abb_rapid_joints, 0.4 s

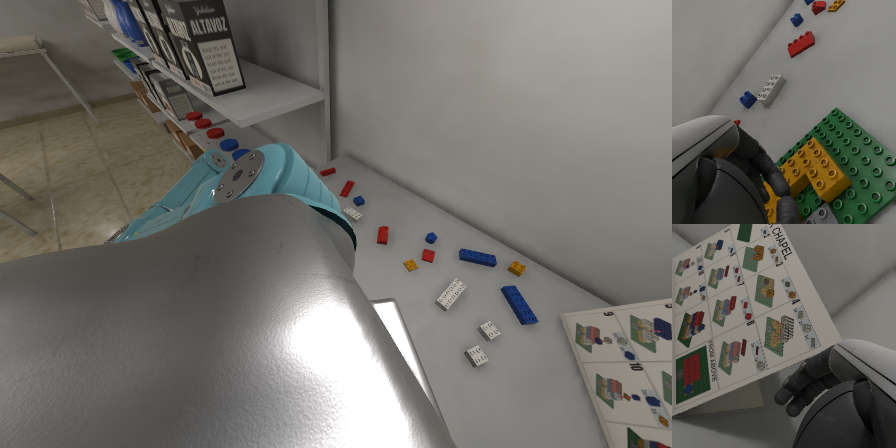R joints 90 77 -80 125 -111 61 -145, 469 -301 238, 0 0 -100, 96 29 0, 51, tips 15 14 124, 21 80 125, 4 79 125. L joints -51 14 80 90 95 -75 -72, -10 608 61, 0 0 -100, -99 -11 0, 0, tips 18 -38 106, 19 -56 108, 6 -43 74. Torso joints 291. Base. Head 78 49. Camera 91 76 584, 14 65 -75, 98 -21 0
T_ROB_R: MoveAbsJ [89.7,77.4,-80.2,124.6,-110.8,60.9,-144.9], vmax, fine, tool0;
T_ROB_R: g_MoveTo 50.6;
T_ROB_R: Set_thumb [14.7,13.8,124.5];
T_ROB_R: Set_index [20.9,79.7,125.3];
T_ROB_R: Set_middle [4.2,79.1,125.3];
T_ROB_L: MoveAbsJ [-51.4,13.8,79.7,90.2,95.3,-74.7,-72.0], vmax, fine, tool0;
T_ROB_L: g_MoveTo 0.0;
T_ROB_L: Set_thumb [17.5,-38.2,106.4];
T_ROB_L: Set_index [18.6,-56.0,108.2];
T_ROB_L: Set_middle [6.3,-43.1,73.8];
Set_torso [291.4];
Set_base [0.0,0.0,0.0];
Set_head [77.9,48.6];

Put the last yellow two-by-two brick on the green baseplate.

T_ROB_R: MoveAbsJ [89.6,77.4,-80.2,124.5,-110.9,60.9,-144.9], vmax, fine, tool0;
T_ROB_R: g_MoveTo 51.1;
T_ROB_R: Set_thumb [14.6,13.0,124.0];
T_ROB_R: Set_index [20.9,80.2,125.4];
T_ROB_R: Set_middle [4.2,79.3,125.3];
T_ROB_L: MoveAbsJ [-50.5,11.3,77.4,111.7,86.8,-71.0,-49.5], vmax, fine, tool0;
T_ROB_L: g_MoveTo 0.1;
T_ROB_L: Set_thumb [17.6,-38.6,106.8];
T_ROB_L: Set_index [18.5,-55.9,108.2];
T_ROB_L: Set_middle [6.2,-43.3,74.1];
Set_base [0.0,0.1,0.0];
